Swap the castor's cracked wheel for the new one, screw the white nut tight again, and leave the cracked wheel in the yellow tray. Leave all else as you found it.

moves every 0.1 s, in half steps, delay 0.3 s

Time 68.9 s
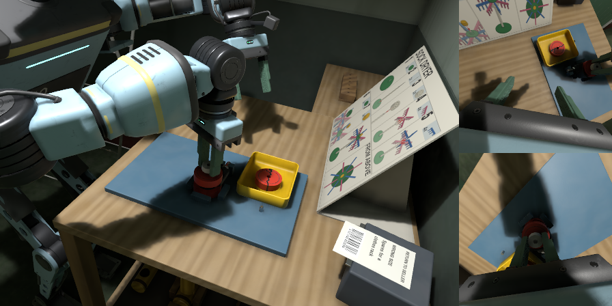C536 R498604376500600500443500582026e435563334 L521584423530587462421500439083e491552519

R500500500500610500500
R500500500499608499500
R500500500499608499500
R500502500500608500500
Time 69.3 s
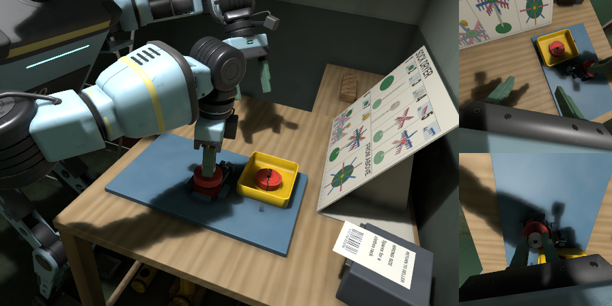C536 R498604376500600500520500598026e435564334 L521584423530587462421500439083e491552519

R500502500501608499500
R500502500499608499500
R500502500500610500500
R500502500500610500500
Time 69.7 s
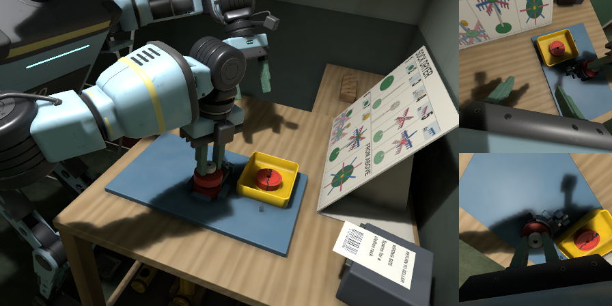C536 R498604376500600500578500562026e435564334 L521584423530587462421500439083e491552519

R500502500500610500500e500496500
R500502500500600500500
R500502500500564500500
hold
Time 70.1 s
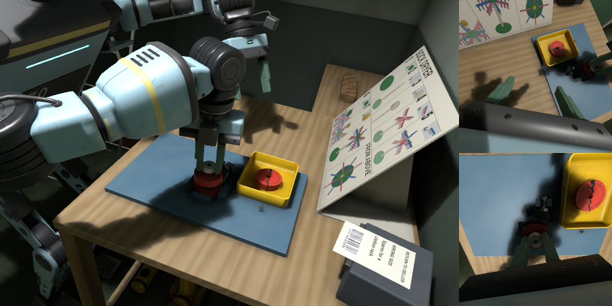C536 R498604376500600500597500476026e435565334 L521584423530587462421500439083e491552519

hold
hold
R500500500500500500510
R500500500500500500508
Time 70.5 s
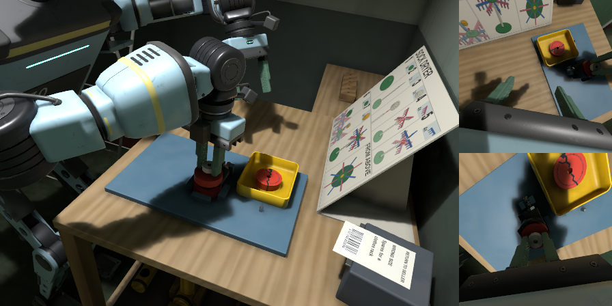C536 R498604376500600500581500441026e435564334 L521584423530587462421500439083e491552519

hold
hold
R500500500500476500500
R500500500500434500500
R500500500499402501500
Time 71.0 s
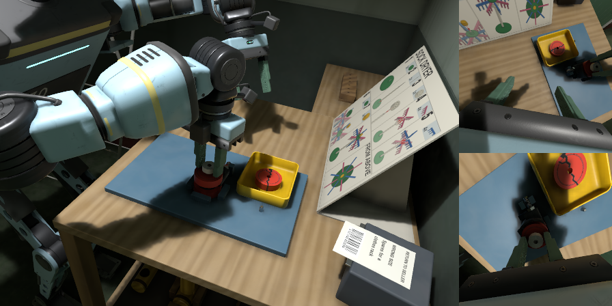C536 R498604376500600500581500441034e435564334 L521584423530587462421500439083e491552519

R500500500499392501500
R500500500500392500500
R500500500500392500500
R500500500500392500500
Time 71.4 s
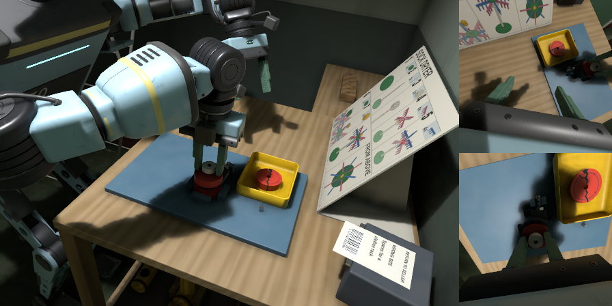C536 R498604376500600500598500480034e435564334 L521584423530587462421500439083e491552519

R500500500500392500500
R500500500500392500500
R500500500499392501500
R500500500499392501500
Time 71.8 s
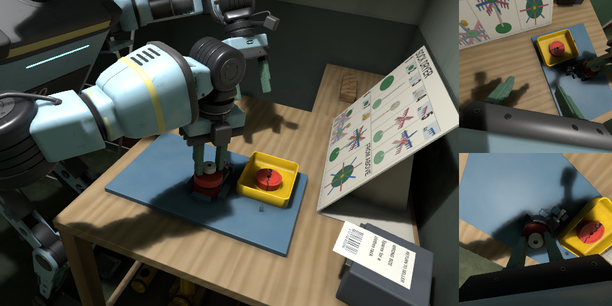C536 R498604376500600500583500556034e435564334 L521584423530587462421500439083e491552519

R500500500500392500500
R500500500500392500500
R500500500500392500500
R500500500499392501500
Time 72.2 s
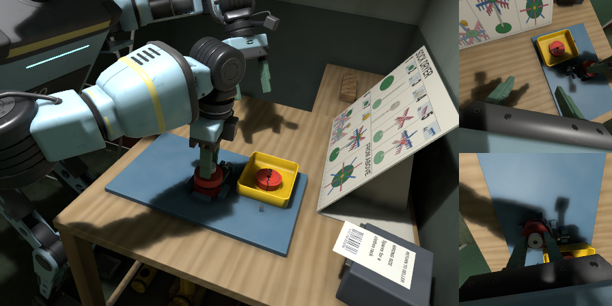C536 R498604376500600500517500599034e435564334 L521584423530587462421500439083e491552519

R500500500499392501500
R500500500500390503500
R500500500501392501500
R500500500500392500500
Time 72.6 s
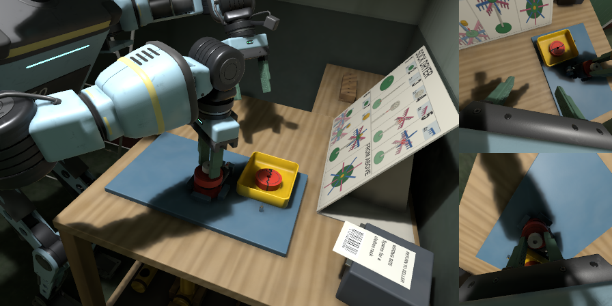C536 R498604376500600500441500580034e435564333 L521584423530587462421500439083e491552519

R500500500500392500500
R500500500499392501500
R501500499499392501500
R500500500500392500500
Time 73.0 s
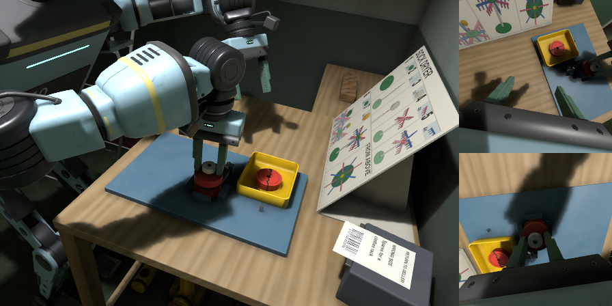C536 R498604376500600500401500512034e435564333 L521584423530587462421500439083e491552519

R500500500501392501500
R500500500500390503500
R500500500499390501500
R500500500500416500500
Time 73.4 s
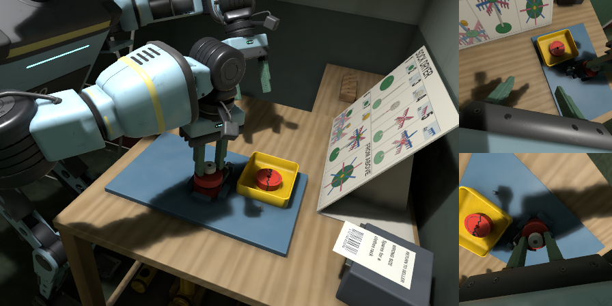C536 R498604376501600500422500437034e435564333 L521584423530587462421500439083e491552519

R500500500500460500500
R500500500500488500500
hold
R500500500500500500466
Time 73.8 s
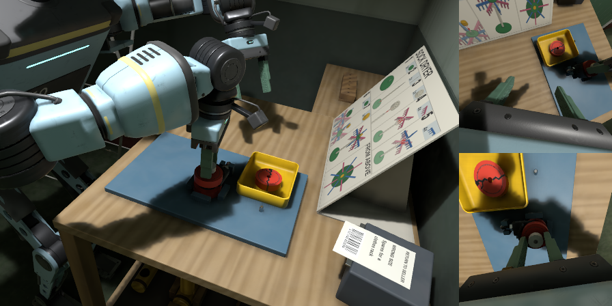C536 R498604376500600500485500401034e435564334 L521584423530587462421500439083e491552519

hold
hold
hold
hold
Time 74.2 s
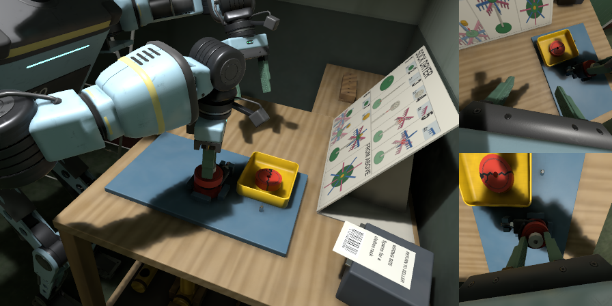C536 R498604376500600500490500400032e435564334 L521584423530587462421500439083e491552519

hold
R500500500500546500500
R500500500500590500500
R500500500500606500500
R500500500499608499500
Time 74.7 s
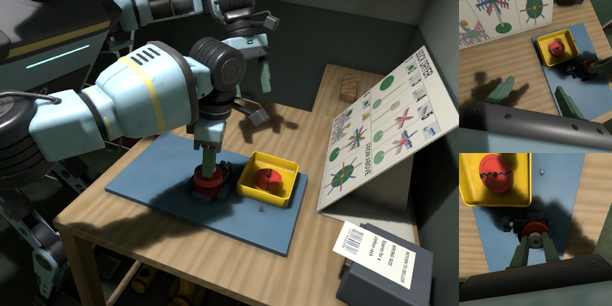C536 R498604376500600500487500401027e435564334 L521584423530587462421500439083e491552519

R500500500499610499500
R500500500501610499500
R500500500501608499500
R500500500501608499500e497494497
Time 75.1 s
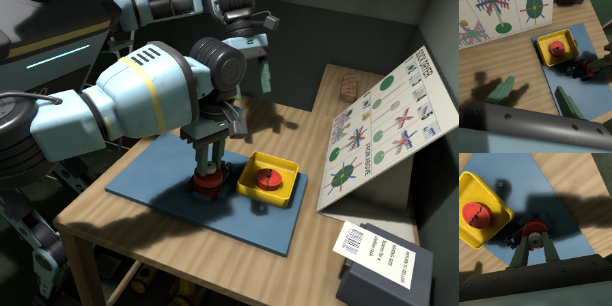C536 R498604376500600500427500432027e435564334 L521584423530587462421500439083e491552519

R500500500500608500500
R500500500500610500500
R500500500499610499500
R500500500499608499500
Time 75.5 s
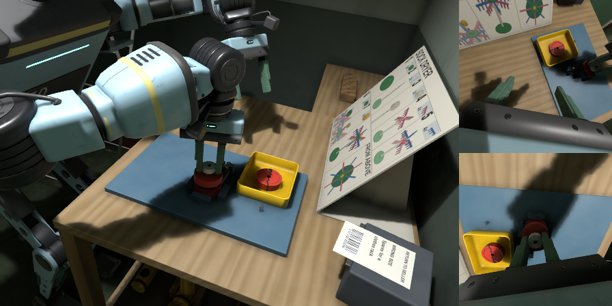C536 R498604376500600500401500516027e435564333 L521584423530587462421500439083e491552519

R500500500500608500500
R500500500501610499500
R500500500500608497500
R500500500500608500500
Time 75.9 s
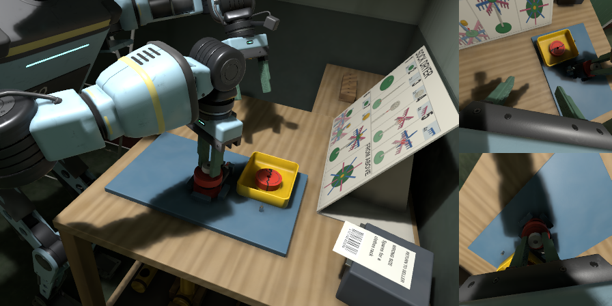C536 R498604376500600500443500582027e435563334 L521584423530587462421500439083e491552519

R500500500500608500500
R500500500500610500500
R500500500499610499500
R500500500499610499500
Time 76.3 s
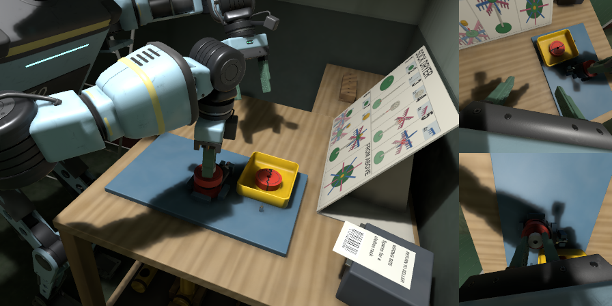C536 R498604376500600500520500598027e435564334 L521584423530587462421500439083e491552519

R500500500501608499500
R500500500501608499500
R500500500500608500500e500494500
R500500500500608500500
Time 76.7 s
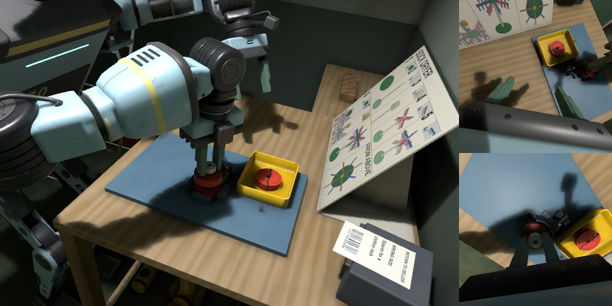C536 R498604376500600500585500553027e435564334 L521584423530587462421500439083e491552519

R500500500500608500500
R500500500500602500500
R500500500500564500500
R500500500500524500500
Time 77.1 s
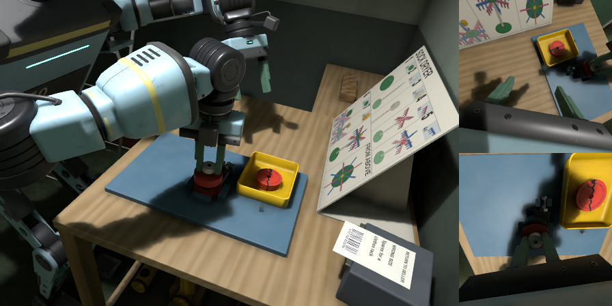C536 R498604376500600500597500476027e435564334 L521584423530587462421500439083e491552519

hold
hold
R500500500500500500510
R500500500500500500508
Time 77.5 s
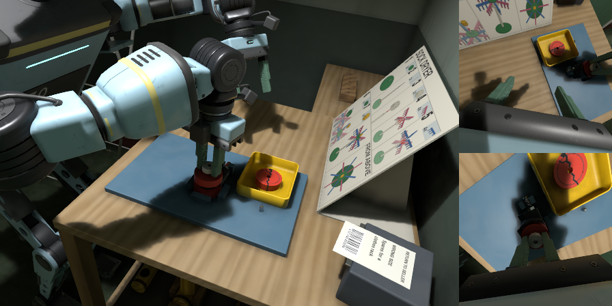C536 R498604376500600500581500441027e435564334 L521584423530587462421500439083e491552519

hold
hold
R500500500500492500500
R500500500500456500500
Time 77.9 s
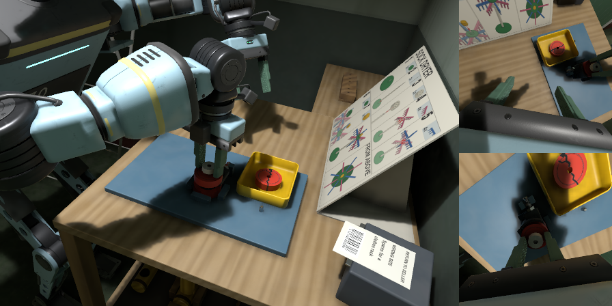C536 R498604376500600500581500441035e435564334 L521584423530587462421500439083e491552519

R500500500500416500500
R500500500500394500500
R500500500500392500500
R500500500499392501500
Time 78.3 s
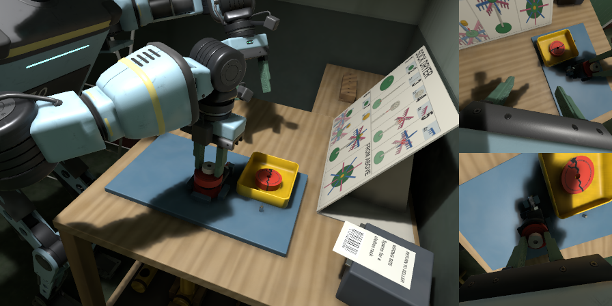C536 R498604376500600500588500452035e435564334 L521584423530587462421500439083e491552519

R500500500499392501500
R500500500500392500500
R500500500500392500500
R500500500500392500500
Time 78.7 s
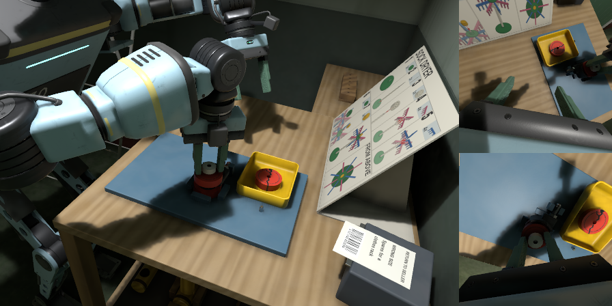C536 R498604376500600500592500538035e435564334 L521584423530587462421500439083e491552519

R500500500500390500500
R500500500500390500500
R500500500499392501500
R500500500499392501500
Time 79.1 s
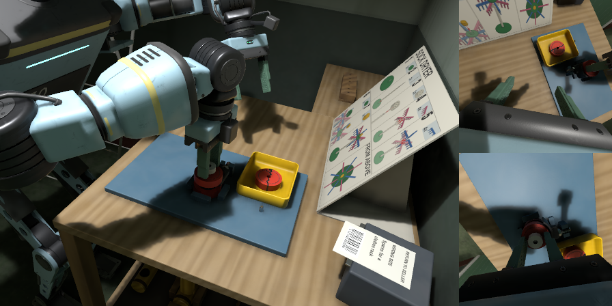C536 R498604376500600500537500593035e435564334 L521584423530587462421500439083e491552519

R500500500500390500500
R500500500500392500500
R500500500499392501500
R500500500499392501500
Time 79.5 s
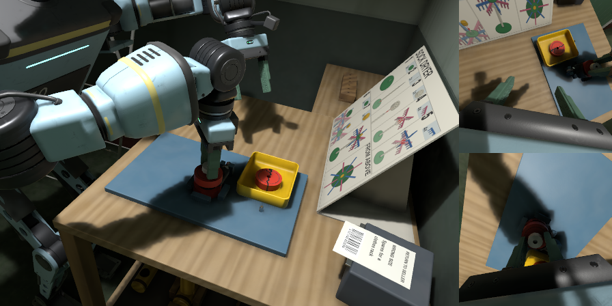C536 R498604376500600500458500591035e435564334 L521584423530587462421500439083e491552519

R500500500500392503500
R500500500501392501500
R500500500500392500500
R500500500500392500500
